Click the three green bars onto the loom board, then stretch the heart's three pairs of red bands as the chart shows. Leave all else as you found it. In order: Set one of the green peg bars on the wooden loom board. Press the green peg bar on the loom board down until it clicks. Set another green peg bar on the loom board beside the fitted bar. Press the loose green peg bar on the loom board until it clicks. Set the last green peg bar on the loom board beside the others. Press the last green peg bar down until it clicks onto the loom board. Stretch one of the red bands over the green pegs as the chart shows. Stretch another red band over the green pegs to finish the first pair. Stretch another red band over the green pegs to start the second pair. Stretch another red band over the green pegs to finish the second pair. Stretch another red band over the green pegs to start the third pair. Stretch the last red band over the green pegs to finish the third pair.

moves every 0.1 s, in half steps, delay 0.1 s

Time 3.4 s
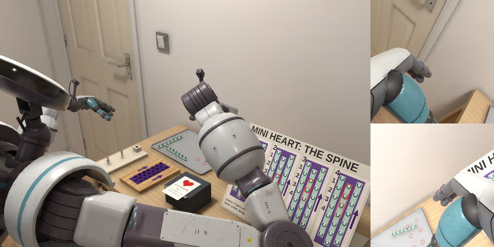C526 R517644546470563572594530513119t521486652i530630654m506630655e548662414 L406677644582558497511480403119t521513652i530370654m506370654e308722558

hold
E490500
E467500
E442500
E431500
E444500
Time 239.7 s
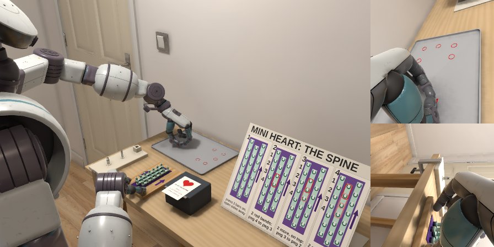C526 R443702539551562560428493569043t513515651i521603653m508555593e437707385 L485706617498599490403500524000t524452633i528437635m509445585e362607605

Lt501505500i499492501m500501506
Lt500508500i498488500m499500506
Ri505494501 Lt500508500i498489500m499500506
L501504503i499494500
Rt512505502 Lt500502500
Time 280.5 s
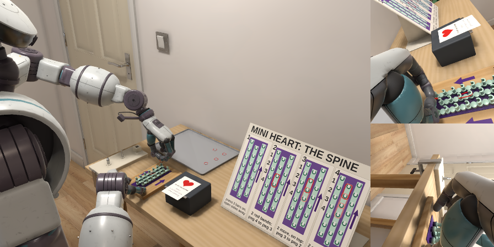C526 R443702539551562560428493569044t513515651i521603653m508555593e438706385 L468694566501600493413505550000t524452633i528437635m509445585e342603605

Rt512502501 L476502458498504499500
L488502479
L498502495
hold
hold
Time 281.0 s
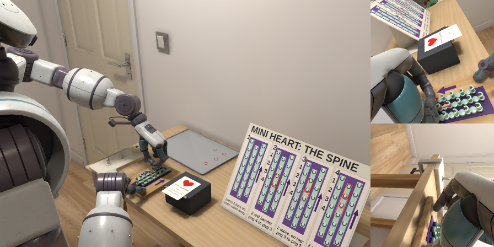C526 R443702539551562560428493569044t513515651i521603653m508555593e438706385 L463694558502600492415506552000t524452633i528437635m509445585e338604604

L508508501e512496502
L512514496
Rt512503502 L509522499502500501500
L501526503
Ri506496501 L499522504
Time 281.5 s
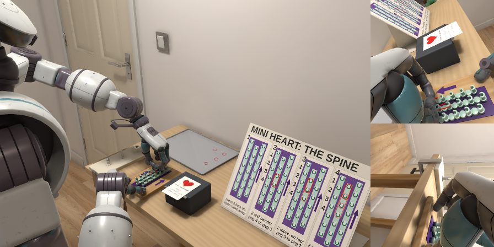C526 R443702539551562560428493569043t513515651i521603653m508555593e438706385 L465697558501600493415505552000t524452633i528437635m509445585e341604604

L498516506
L496508511
L493504514
L488504515
Rt512501500 L488502515
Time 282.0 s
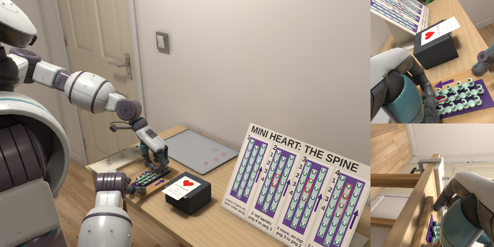C526 R443702538551562560428493569043t513516652i521603653m508555593e437706385 L463700559502600493415505552000t524452633i528437635m509445585e340605604

L488504515
L488504515
L489504513
L490504511
L495504509
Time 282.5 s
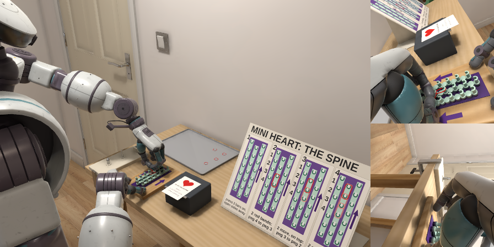C526 R443702539551562560428493569043t513515651i522603653m508555593e438706385 L460699562502600493415505552000t524452633i528437635m509445585e336604603

hold
Ri505496500
hold
Lt501496498i501504498m500500501
L500502500498502499500t502490495i502509494
Ri505495501 L499502496t502485492i503514491m500500499
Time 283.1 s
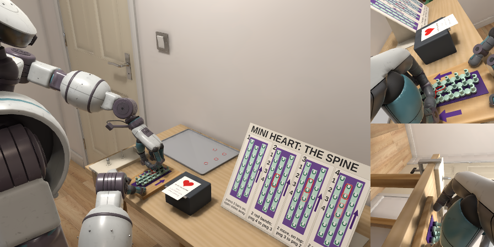C526 R443702539551562560428493569043t513515651i521603653m508555593e438706385 L459700563502600493415505552000t524452634i528437635m509445585e335604603

L499500489t503482490i504517489m500500496
L501500485
Rt512502502 L501500484m500500496
L500500483m500499497
L501498485
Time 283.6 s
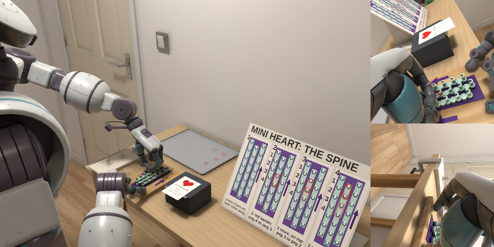C526 R443702539551562560428493569043t513515651i521603653m508555593e438706385 L459699559502600493415506552000t524451633i528437635m509445582e335605603

L502498488m500499498
L503498486
L503498484e508494503
L501500484
L499500485
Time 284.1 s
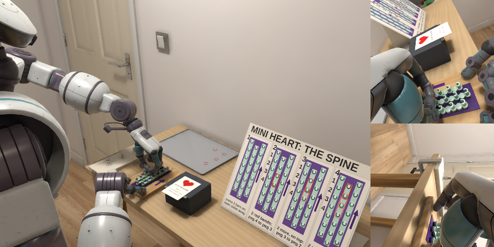C526 R443702539551562560428493569043t513515652i521603653m508555593e437707385 L459698555502600492415506552000t524451633i528437635m509444579e336604604

R501528503t512501500 L496502488
L496506488
L495508490
L496506492
L497506497
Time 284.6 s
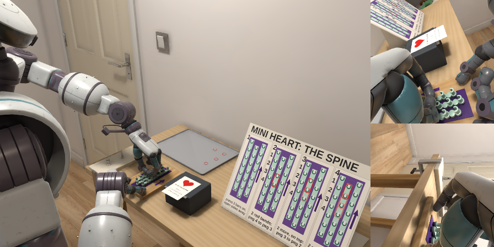C526 R443702539551562560428493569044t513515651i522603653m508555593e438707385 L458699551502600492415506552000t524451633i528437635m509444579e336604604

Rt511502501 L500506500
hold
L501504503
hold
hold
Ri504496501 L497502503
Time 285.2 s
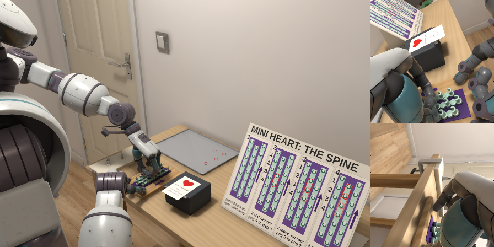C526 R443702539551562560428493569044t513515651i522603653m508555593e438707385 L458699550502600492415506552000t524451633i528437635m509444579e336604604

L494502506499500502500
Rt511503501 L493502508
Ri504497501 L493502508500498500500
L492502510500492500500
L492502512500486500500
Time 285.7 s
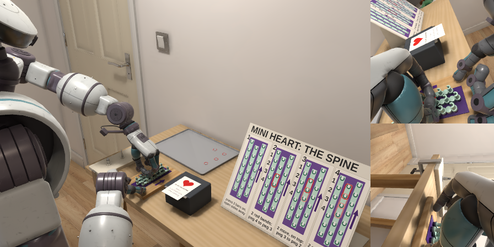C526 R443702539551562560427493569043t513515651i521603653m508555593e438707385 L456699552502600492414505551000t524451633i528437635m509444579e334604603

L492502512500478500500
Ri505497500 L492502512500474500500
L492504510499468502500i504517488
L492504510499464502500
L494502511502464501500
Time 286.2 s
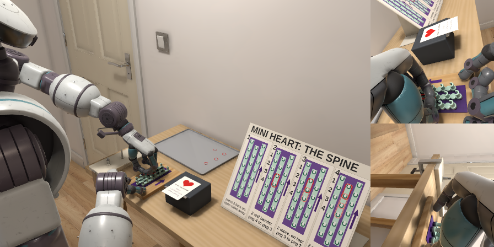C526 R443702539551562560428493569043t513515651i521603653m508555593e438707385 L454699554503600492404505529000t524451633i528437635m509444579e329604602

L497502509502464501500
L500502506500464500500
L500502506500462500500
L502502507502462501500
L502502507503464499500
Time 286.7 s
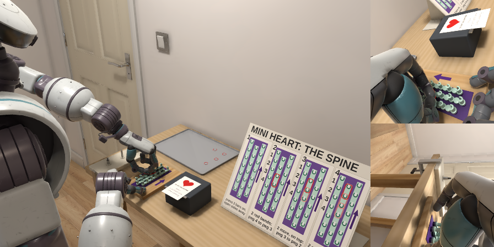C526 R443702539551562560428493569043t513515651i521603653m508555593e438707385 L454699556504600494400504495000t524451633i528437635m509444579e325607600

Rt510503501i504497501 L502502505503464499500e506512500
L501502504502462501500
L501502504500462500500
R502530501 L501504503500462500500
L502502505502462501500
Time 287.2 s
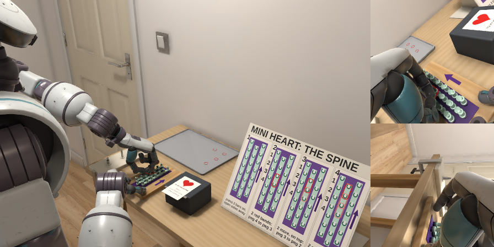C526 R443702538551562560428493569043t513516651i521603653m508555593e438706385 L454699556507600496408505461000t524451633i528437635m509444579e326611600

L503502503502464501500
Rt511502501 L501504503502464501500
Ri505496500 L501504503502466501500
L501502503502478501500
Rt511501501 Le516502503
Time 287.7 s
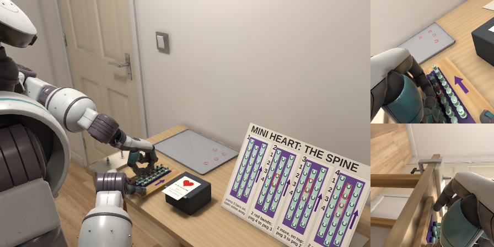C526 R443702538551562560428493569043t513516651i521604653m508555593e438706385 L454699557508600499425505434000t524451633i528437635m509444579e333618600

hold
hold
Ri505495501 L501504503499500502500
hold
L501504504499498502500
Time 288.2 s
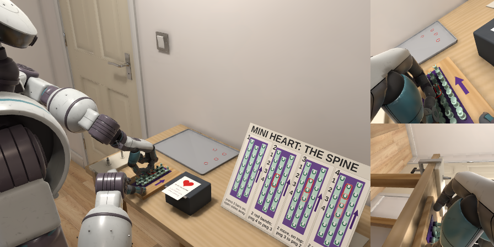C526 R443702538551562559428493569043t513516651i521604653m508555593e437707385 L454699557508600499426505433000t524451633i528437635m509444579e335618601

L502504505496494505500
Rt511501501 L506506506496492507500
L509506505496490505500
L509506505499492502500t503484491i503514490m500500501
Lt501492495i501505495m500501506
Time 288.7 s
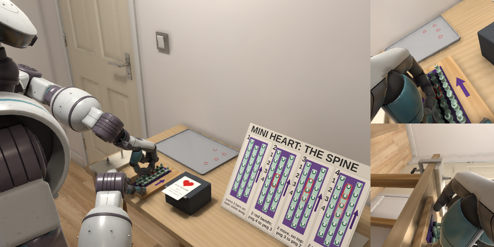C526 R443702538551562560428493569043t513516651i521603653m508555593e437707385 L455699557504600497431501428000t524451633i528438635m509444579e338619601

Lt500502499i499494500m500499509
Rt511500501i506495501 Lt501505500i499490501m500501511
Lt501506501i499490502m500501508
Lt501506502i499491502
Li499493501m499500502
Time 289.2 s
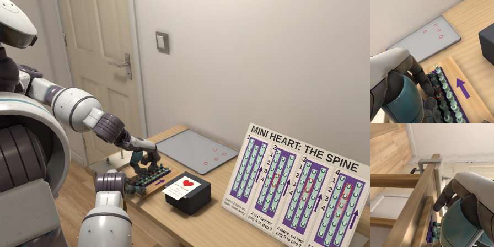C526 R443702538551562560428493569043t513515651i521603653m508555593e437707385 L456699557504600498431501428000t524455633i527429635m509446591e339620601

Li499495501
L503504503t500503501i499497501m500500501
Ri506495501 L507504504t499501501
L509504505t500496499i500503499m500500499
L511504506t501491497i501507497m500501496
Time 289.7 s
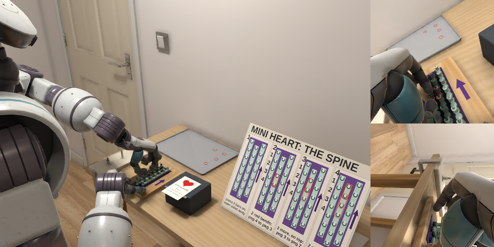C526 R443702539551562560428493569043t513515651i521603653m508555593e437707385 L456699557504600498431501428002t524458633i527424635m509446593e339620601

L510500508498504499500t502487495i502511495
L508492507498512499500t501491496i501508497m500500496
L501486509500516500500t500498499i500502500m500500496
L494482511500518500500t499502501i499497502m500500496
L494484511498514499500t499502502i499497502m500500496
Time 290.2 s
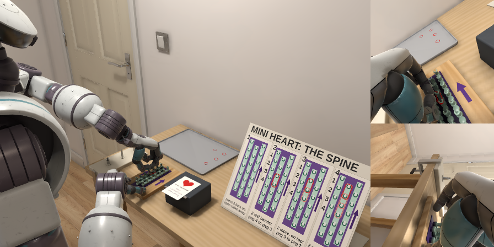C526 R443702539551562560428493569043t513515651i521603653m508555593e437707385 L457697559504600497425501434000t525449631i528432633m509446586e338618601

Lt499502502m500499497
L501500504500502500500t499506502i499496502m500501505
Rt511500500 Lt500506501
Ri505495500 Li499497501
Lm500500503
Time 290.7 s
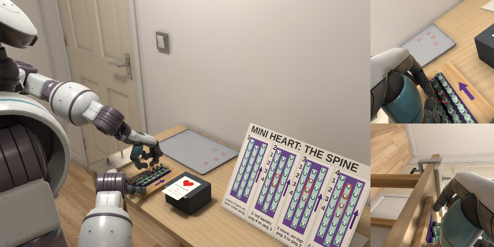C526 R443702539551562560428493569043t513515651i521603653m508555593e437707385 L457695559504600497422501438000t524455633i527427636m509447589e335615601

L501504503500496500500t500502500i500497500m500499503
L504514499499490497500t500502500i500497500
L507520498499484497500i500497500m500499502
L506518500500482500500m500499501
Rt512501502 L508514503502480501500
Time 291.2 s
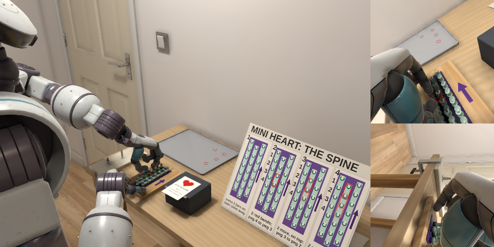C526 R443702539551562560428493569044t513515651i521603653m508555593e438707385 L458698559505600497427502431002t524458633i527424636m509446592e337618601

Ri505495501 L509510505502476501500e534516501
L509504510500474500500i499500500
Rt512501501 L511502510500472500500
L509504510501474503500
L509502510501482503500
